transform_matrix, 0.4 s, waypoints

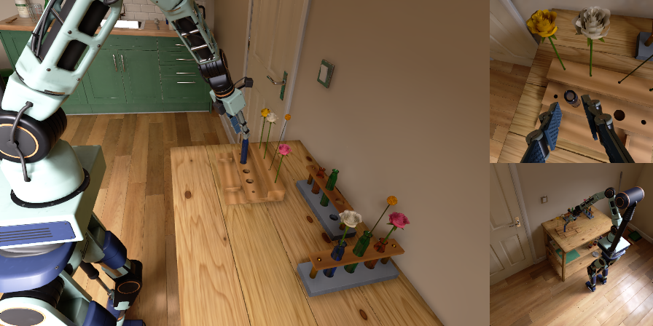R 527 284 1022, 40 23 -89, 50 -87 0, 36. Base. Camera 319 -539 1491, 22 78 -58, 97 -21 9
matrix: 0.770 0.499 0.398 0.527 0.445 -0.867 0.225 0.284 0.457 0.004 -0.889 1.022; gripper: 0.036
base: 0.000 0.000 0.000

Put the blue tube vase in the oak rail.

matrix: 0.769 0.499 0.398 0.548 0.445 -0.867 0.226 0.296 0.458 0.003 -0.889 0.972
